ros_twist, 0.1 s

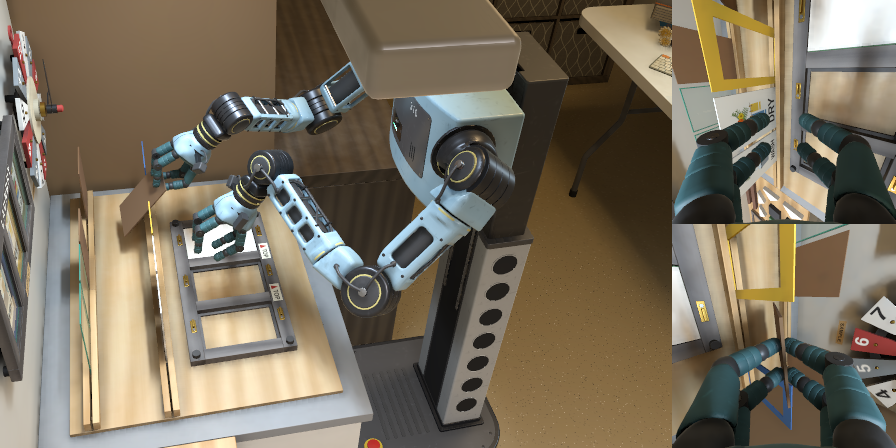R 601 -174 171, 73 0 -69, 69 0 73, 0, tips 19 -10 129, 19 6 129, -19 9 129, -19 -7 129. L 523 26 146, 57 -1 -82, -82 0 -57, 29, tips 19 23 131, 19 -23 131, -19 -22 131, -19 23 131. Base. Camera 628 1214 1233, -22 -72 -65, -97 24 6

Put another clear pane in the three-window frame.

right_twist: {linear: {x: -0.218, y: 0.000, z: -0.012}, angular: {x: 0.02, y: -0.18, z: 0.01}}
right_gripper: {position: 0.000}
right_thumb: {thumb_x: 0.000, thumb_y: 0.000, thumb_z: 0.000}
right_index: {index_x: 0.000, index_y: 0.000, index_z: 0.000}
right_middle: {middle_x: 0.000, middle_y: 0.000, middle_z: 0.000}
right_ring: {ring_x: 0.000, ring_y: 0.000, ring_z: 0.000}
left_twist: {linear: {x: 0.125, y: 0.170, z: 0.090}, angular: {x: -0.04, y: -0.18, z: 0.03}}
left_gripper: {position: 0.029}
left_thumb: {thumb_x: 0.000, thumb_y: 0.000, thumb_z: 0.000}
left_index: {index_x: 0.000, index_y: 0.000, index_z: 0.000}
left_middle: {middle_x: 0.000, middle_y: 0.000, middle_z: 0.000}
left_ring: {ring_x: 0.000, ring_y: 0.000, ring_z: 0.000}
cmd_vel: {linear: {x: 0.000, y: 0.000}, angular: {z: 0.00}}
